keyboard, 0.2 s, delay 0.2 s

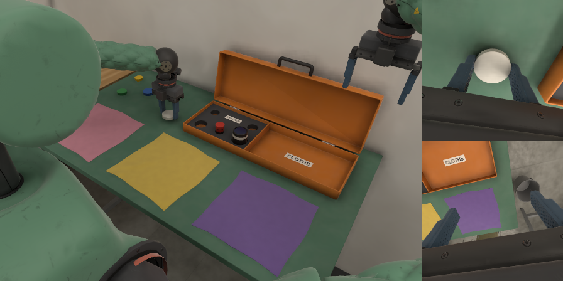R 372 374 652, 0 100 0, 82 0 -57, 110. L -147 692 1019, 0 100 0, 82 0 -57, 52. Camera 714, 1 63 78, 100 -1 0

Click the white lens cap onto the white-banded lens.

L> d8 r34 s6 x8
